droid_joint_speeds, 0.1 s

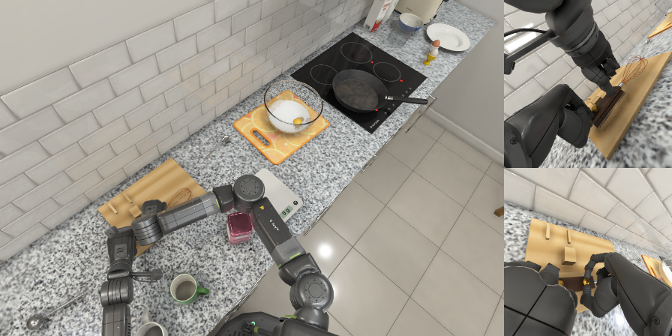R joints 90 46 -85 92 52 -102 101, 558 -323 49, 0 0 -100, 49 -87 0, 3, tips 17 35 107, 25 59 108, 6 45 63, -10 43 56, -22 42 51. L joints 82 -4 -85 57 77 -21 1, 592 -248 56, 25 -45 -86, -43 74 -52, 0, tips 21 -44 80, 17 -50 125, 6 -44 75, -10 -40 66, -22 -38 60. Torso joints 271. Base. Camera 212 -42 1046, 8 -52 -85, -95 -30 10

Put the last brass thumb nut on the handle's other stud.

[0.00, 0.01, 0.01, 0.01, 0.00, -0.01, 0.03, 1.00, 0.000, 0.000, 0.000, 0.000, 0.000, 0.000, 0.000, 0.000, 0.000, 0.000, 0.000, 0.000, 0.000, 0.000, 0.000, -0.01, 0.00, 0.00, 0.00, 0.00, 0.01, -0.01, 1.00, 0.000, 0.000, 0.000, 0.000, 0.000, 0.000, 0.000, 0.000, 0.000, 0.000, 0.000, 0.000, 0.000, 0.000, 0.000, 0.000, 0.000, 0.000, 0.00]
